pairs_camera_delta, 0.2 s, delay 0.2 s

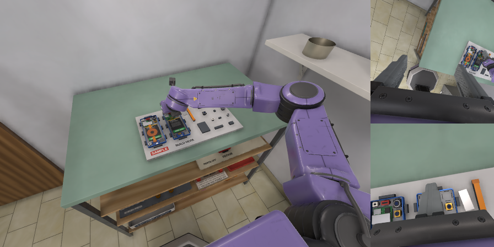R -73 -66 725, -25 8 97, 93 -28 26, 0. L -485 -63 254, 6 39 92, 82 -54 18, 94. Base. Head -22 48. Camera 530, 0 -67 -74

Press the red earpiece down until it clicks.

R: position x=+0 y=+9 z=+10 rotation rx=-0.6 ry=+0.2 rz=-0.2 grip=+1 | L: position x=+0 y=-1 z=+2 rotation rx=-0.1 ry=+0.0 rz=+0.0 | base forward=+0 left=+0 turn_left=+0.0 | head pan=+0.1 tilt=+0.0
